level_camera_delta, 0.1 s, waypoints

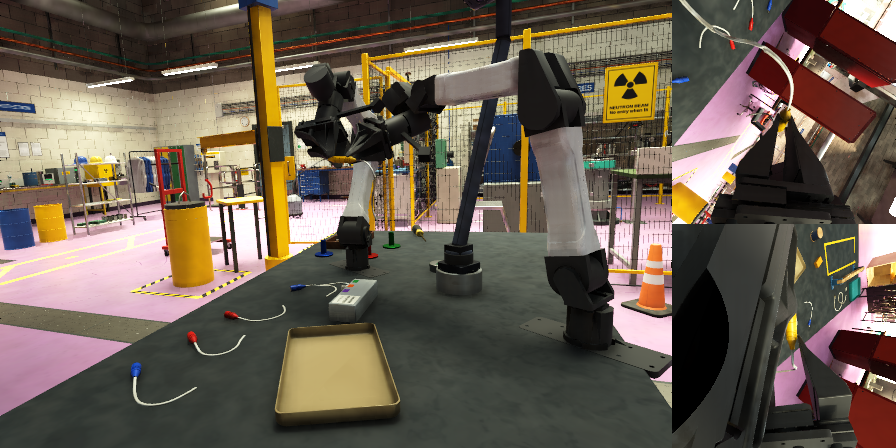R 0 1 856, -20 74 -65, -36 -67 -65, 36. L 33 2 819, -91 33 -24, -23 -90 -36, 13. Camera 1159, -1 16 99, 100 6 0

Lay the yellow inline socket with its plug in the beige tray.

R500489508501494506499 L500500500500500500490
